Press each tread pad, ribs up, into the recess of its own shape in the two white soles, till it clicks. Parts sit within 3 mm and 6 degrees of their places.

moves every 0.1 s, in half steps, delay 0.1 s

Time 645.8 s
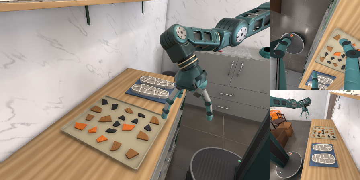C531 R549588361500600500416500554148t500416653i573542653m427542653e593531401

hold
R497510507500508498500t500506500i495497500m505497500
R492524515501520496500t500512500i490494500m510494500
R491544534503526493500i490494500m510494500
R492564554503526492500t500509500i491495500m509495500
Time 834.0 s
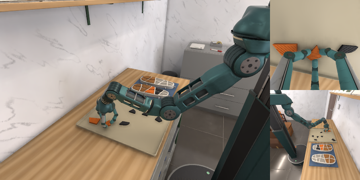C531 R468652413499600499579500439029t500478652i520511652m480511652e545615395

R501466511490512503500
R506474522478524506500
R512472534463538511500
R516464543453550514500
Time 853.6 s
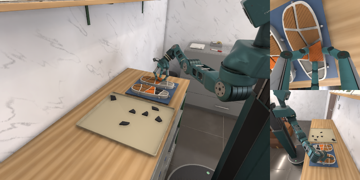C531 R555643531484599497594516529044t500471652i527516652m474515652e592595473

R504504500t500501500m501500500
R504500500i498498500m501500500
Ri499499500m501500500
Rt500501500i500499500
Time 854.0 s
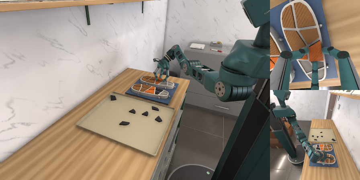C531 R556644532484599498594516529045t500471653i527516653m473516652e592596473

Rt500499500i501500500m499500500
Ri501501500m499501500
Rt500498500i502501500m498501500
Rt500498500i503502500m497502500
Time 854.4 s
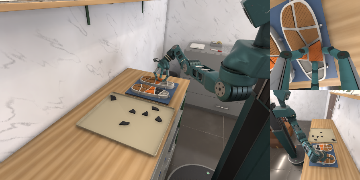C531 R556644532484599498594516529047t500469653i528516653m472516652e592596473

Rt500496500
Ri501501499m499501500
hold
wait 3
R500488500
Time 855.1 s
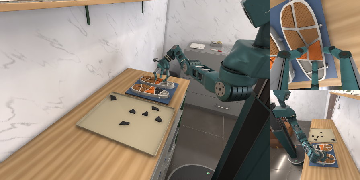C531 R556644532484599498594516529053t500465653i530517652m470517652e592596473

R495476503503500501500
R473480522515502499500
R453492536526502499500
R463502529520502499500
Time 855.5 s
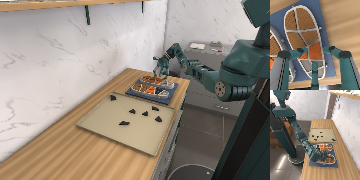C531 R554641534484599503595514529053t500465653i530517652m470517652e591595473

R487512511
R503522501
R505528497
R503534496m498501502
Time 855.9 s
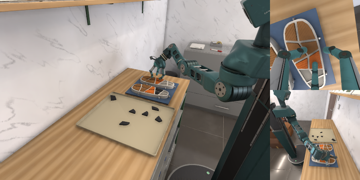C531 R549642537485598511595512529052t500465653i530517652m471517651e588597472

R502538499m495503503
Rm492504505
R497532504m490506506
Rm488507507
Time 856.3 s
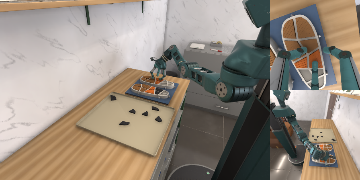C531 R550644536485598512595511529048t500465653i530517652m477513647e588600472

Rm486508508
R497526504m485509509
R498500501m483510509
R496476497t500503499i498499500m491505506
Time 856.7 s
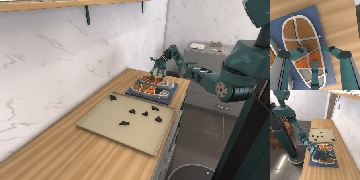C531 R550643536485598512595511529048t500465653i530517652m476514650e588599472

R483466488496504500500t500504499i497498500m499501501
R466464474493508495500t500509498i491495498m514492495
R440466458489510490500t500512496i485492495m521488491
R418470444485514487500t500499501i500500501m500500499
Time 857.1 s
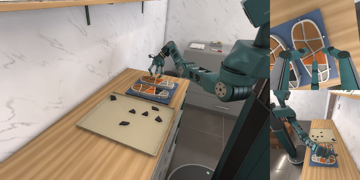C531 R545636533488599508596509525041t500471651i525515651m476514652e585599471

R404478435485516487500
R397484430485516487500
R398490427488514488500i504502501
R397494425490514489500
